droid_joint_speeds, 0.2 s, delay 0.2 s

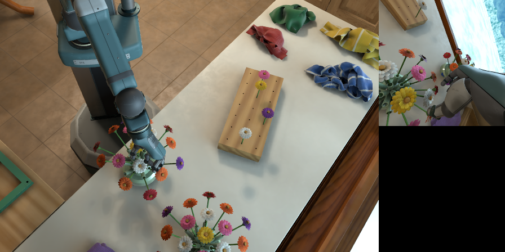R joints -17 28 95 32 -44, 618 158 231, 8 -41 -91, 58 76 -30, 40, tips 15 9 124, 15 84 125, 6 44 73. Torso joints 618. Base. Camera 1047 192 1177, -49 11 -87, 18 98 3

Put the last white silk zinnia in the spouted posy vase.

[-0.38, 0.02, 0.03, -0.21, 0.53, 0.59, 0.000, 0.000, 0.000, 0.000, 0.000, 0.000, 0.000, 0.000, 0.000, 0.000, 0.000, 0.000, 0.00]
